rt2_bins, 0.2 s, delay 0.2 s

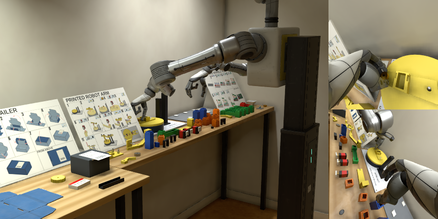R 528 -87 191, 0 0 -100, 74 67 0, 53, tips 13 16 134, 26 85 136, 7 85 136, -11 44 71. L 702 240 87, 0 -2 -100, -75 -66 1, 22, tips 16 -32 134, 26 -70 135, 7 -70 135, -11 -47 60. Base. Camera -758 2057 604, 57 -80 -20, -82 -58 0

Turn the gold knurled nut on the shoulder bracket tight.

0 128 128 128 128 128 128 124 128 128 128 128 128 128 128 128 128 128 128 128 128 128 128 129 128 145 246 129 118 126 127 132 127 127 133 127 128 127 123 128 128 128
